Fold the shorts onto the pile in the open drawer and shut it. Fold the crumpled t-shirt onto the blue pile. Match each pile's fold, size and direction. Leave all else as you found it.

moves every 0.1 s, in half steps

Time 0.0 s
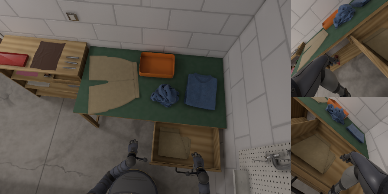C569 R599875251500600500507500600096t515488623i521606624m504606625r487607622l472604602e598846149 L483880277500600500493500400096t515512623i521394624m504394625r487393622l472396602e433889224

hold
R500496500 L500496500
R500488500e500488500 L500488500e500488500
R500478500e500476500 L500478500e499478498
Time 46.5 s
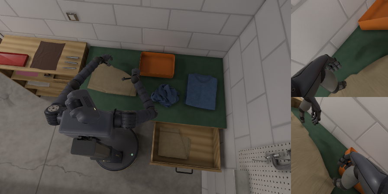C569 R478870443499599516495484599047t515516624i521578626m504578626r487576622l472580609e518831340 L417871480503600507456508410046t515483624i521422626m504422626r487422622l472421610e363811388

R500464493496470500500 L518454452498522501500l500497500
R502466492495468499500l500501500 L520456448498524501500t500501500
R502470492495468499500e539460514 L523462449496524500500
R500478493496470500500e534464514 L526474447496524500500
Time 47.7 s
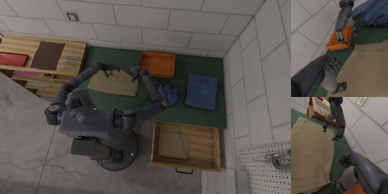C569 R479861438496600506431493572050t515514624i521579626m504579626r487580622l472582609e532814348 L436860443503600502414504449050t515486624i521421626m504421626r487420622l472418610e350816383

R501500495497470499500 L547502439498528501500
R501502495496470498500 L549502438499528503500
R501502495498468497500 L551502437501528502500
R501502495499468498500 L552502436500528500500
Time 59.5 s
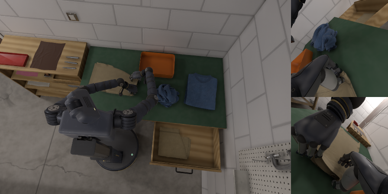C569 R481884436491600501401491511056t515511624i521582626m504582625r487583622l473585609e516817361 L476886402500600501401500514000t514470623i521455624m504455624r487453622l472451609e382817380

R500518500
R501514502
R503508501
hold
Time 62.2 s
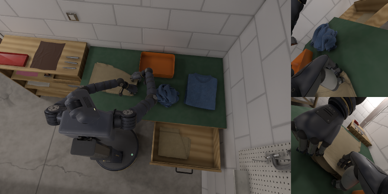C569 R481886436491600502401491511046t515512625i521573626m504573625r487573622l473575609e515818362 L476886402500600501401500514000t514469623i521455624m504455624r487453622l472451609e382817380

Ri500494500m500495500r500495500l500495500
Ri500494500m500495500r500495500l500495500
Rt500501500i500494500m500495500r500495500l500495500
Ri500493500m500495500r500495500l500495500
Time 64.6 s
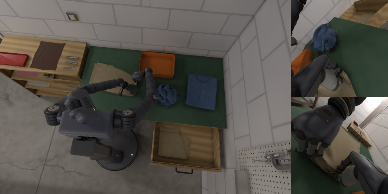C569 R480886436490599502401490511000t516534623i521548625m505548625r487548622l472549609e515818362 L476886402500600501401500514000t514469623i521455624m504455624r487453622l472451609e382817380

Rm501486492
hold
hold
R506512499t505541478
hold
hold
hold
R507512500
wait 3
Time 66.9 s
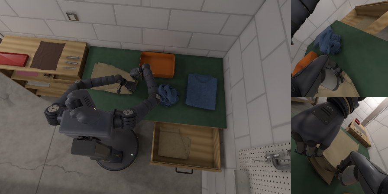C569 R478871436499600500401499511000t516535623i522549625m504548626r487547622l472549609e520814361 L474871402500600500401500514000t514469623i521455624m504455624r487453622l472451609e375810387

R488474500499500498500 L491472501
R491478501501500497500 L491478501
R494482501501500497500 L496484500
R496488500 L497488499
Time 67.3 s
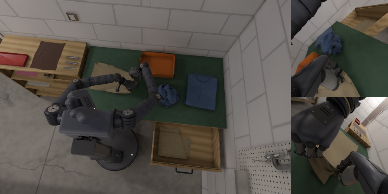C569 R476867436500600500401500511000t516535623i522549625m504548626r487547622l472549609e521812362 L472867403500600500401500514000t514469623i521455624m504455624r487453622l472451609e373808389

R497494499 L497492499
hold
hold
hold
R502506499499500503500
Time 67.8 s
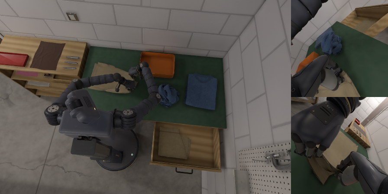C569 R476866436500600500401500511000t516535623i522549625m504548626r487547622l472549609e521812362 L472866403499600499401500514000t514469623i521455624m504455624r487453622l472451609e372808389

R503512498500500504500
R505520497501500509500
R506526494503500512500
R507532491503500517500
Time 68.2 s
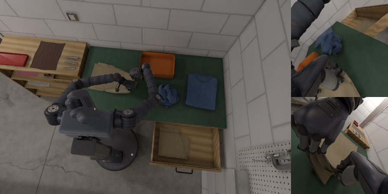C569 R476870436495600500401495511000t516535623i522549625m504548626r487547622l472549609e521814361 L472866403499600499401500514000t514469623i521455624m504455624r487453622l472451609e372808389

R510536489503500517500
R510536485503500517500
R510534482502500515500
R510530482501500513500
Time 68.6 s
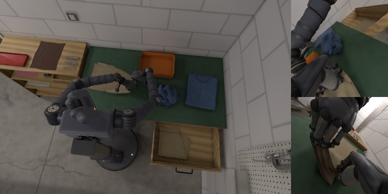C569 R478878433481598502402481511000t516535623i522549625m504548626r487547622l472549609e520819357 L472866403499600499401500514000t514468623i521455624m504454624r487452623l472451609e372808389

R510524482502500511500
R508518486501500506500t505540477
R505512490500500504500
R503506493
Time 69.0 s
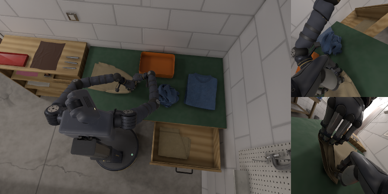C569 R479882430475597502404475510000t516536623i522549625m504548626r487547622l472549609e520821354 L472866403499600499401500514000t514468623i521454624m504454624r487451623l472451609e373808389

hold
hold
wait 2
Rt504537480i496477488m501489493r500502501l499502501
Rt501515495i499500499m500509500r498519504l496514503
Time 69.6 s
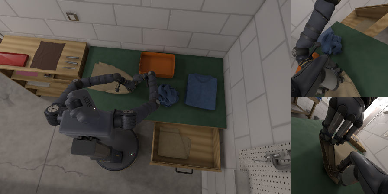C569 R479882429474597502404474511000t517536623i522550626m505549626r487549622l471550610e520821354 L472866403499600499401500514000t514468623i521454624m504454624r487451623l472451609e373808389

Rt499478503i501533503m499537502r498537503l496535501
Rt498460502i499547500m498548500r500547499l500542497
Rt499454501i498546497m499540498l502532495
Rt499471498i498525496r502517497l502516495
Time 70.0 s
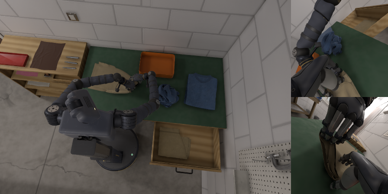C569 R480882429474597503404474511083t515499625i521597626m504596626r486596623l470593608e520821354 L472866403499600499401500514000t514468623i521454624m504454624r487453622l472451609e372808389

Rt500490498i499507498r501506498l503509496
L500500500
hold
hold
hold
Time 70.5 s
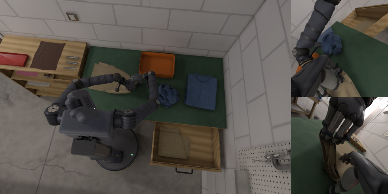C569 R480882429474597503404474511090t515494624i520600625m504599625r487599622l472600605e520821354 L472866403499600499401500514000t514468623i521454624m504454624r487453622l472451609e372808389

R500496500499498503500
R502494499500498504500
R504490500501500506500
R505488497501500509500
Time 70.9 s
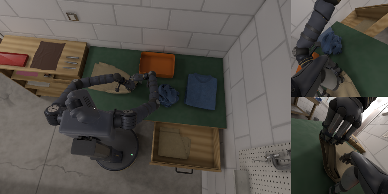C569 R480881429472596503405471510090t515494624i520600625m504599625r487599622l472600605e520821354 L472866403499600499401500514000t514468623i521454624m504454624r487453622l472451609e372808389

R506486494502500511500
R506488494502500511500
R504490495502500511500
R502492496502500511500
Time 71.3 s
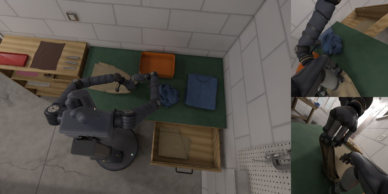C569 R481879428465594504407465509090t515494624i520600625m504599625r487599622l472600605e521821353 L472866403499600499401500514000t514468623i521454624m504454624r487453622l472451609e372808389

R502494496502500511500
R501498495502500511500
R500498493500500512500
R500498493500500512500
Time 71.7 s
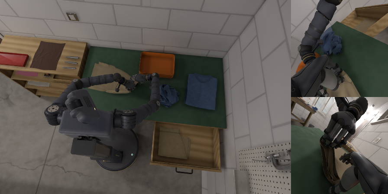C569 R481877427456590505411456509090t515494624i520600625m504599625r487599622l472600605e520822352 L472866403499600499401500514000t514468623i521454624m504454624r487453622l472451609e372808389

R500500493502500511500
R502500492502500511500
R501500490500500512500
R499500491501500509500
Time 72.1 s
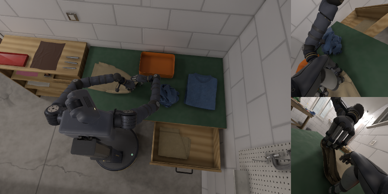C569 R481877425448585505415448509090t515494624i520600625m504599625r487599622l472600605e519823352 L472866403499600499401500514000t514468623i521454624m504454624r487453622l472451609e372808389

R500500493501500509500
R500500493501500509500
R499500494
R500500496499500503500
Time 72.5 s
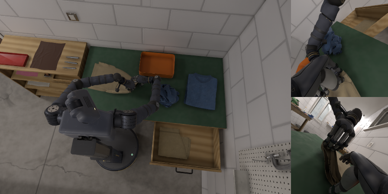C569 R481877424444582506418443509090t515494624i520600625m504599625r487599622l472600605e519824351 L472866403499600499401500514000t514468623i521454624m504454624r487453622l472451609e372808389

hold
hold
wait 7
R498500497500498500500
R497500495497496499500
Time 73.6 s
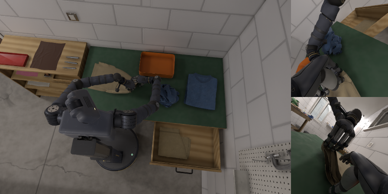C569 R481877424443582505418443508090t515494624i520600625m504599625r487599622l472600605e519824351 L472866403499600499401500514000t514468623i521454624m504454624r487453622l472451609e372808389

R494500494494496501500
R493500492491494501500
R490502492489492502500
R488502491488492503500
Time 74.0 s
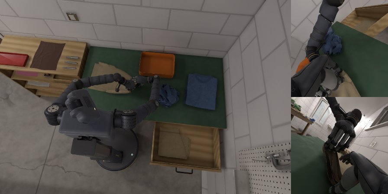C569 R479878422442582497418443508090t515494624i520600625m504599625r487599622l472600605e517823354 L472866403499600499401500514000t514468623i521454624m504454624r487453622l472451609e372808389

R484502493487492501500
R485500498488492500500
R483500499491492501500
R481500500
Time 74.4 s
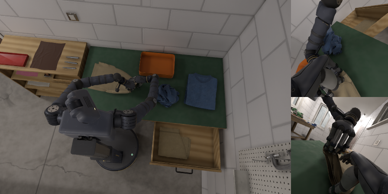C569 R476878420442580487419443508090t515494624i520600625m504599625r487599622l472600605e513822359 L472866403499600499401500514000t514468623i521454624m504454624r487453622l472451609e372808389

R479502501497498499500
R477500500
R477500500
R478500502e499502498
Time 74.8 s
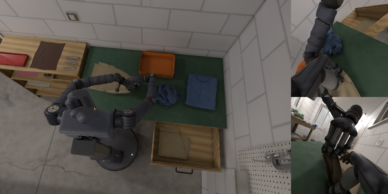C569 R471878420442580485418443508090t515494624i520600625m504599625r487599622l472600605e511823359 L472866403499600499401500514000t514468623i521454624m504454624r487453622l472451609e372808389

R480500502
R484500500
R486500499
R491500501
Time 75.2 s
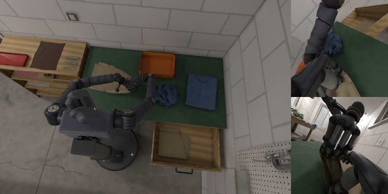C569 R467878421442580485418443508090t515494624i520600625m504599625r487599622l472600605e511824358 L472866403499600499401500514000t514468623i521454624m504454624r487453622l472451609e372808389

R496500500
hold
hold
Rt500501501
R500498500t500506500i501495500m500495500r500496500l500497502
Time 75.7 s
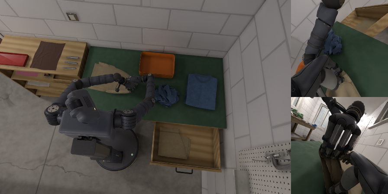C569 R466878421442580485418443508090t515494624i520600625m504599625r487599622l472600605e511824358 L472866403499600499401500514000t514468623i521454624m504454624r487453622l472451609e372808389

R500496500i501494500m500494500r500495500l500496502
R499494503i500494500r500495500
R499492503t500505500i500494500m500494500r500495500l500498501
R499490505t500507500i500494500m500495500r500495500l500496501
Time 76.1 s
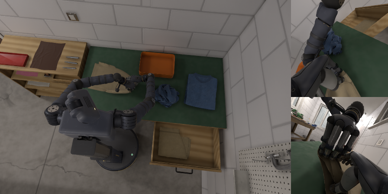C569 R466877421442580485418443508078t515500624i521592625m504593625r487594622l472596607e511824358 L472866403499600499401500514000t514468623i521454624m504454624r487453622l472451609e372808389

R500488507i500494500m500495500r500495500l500496502
R498488508t500506500i500494500m500495500r500495500
R499488510498500501500t500506500i500494500m500495500r500495500l500491501
R500490512t500506500i500494500m500495500r500495500l500492501
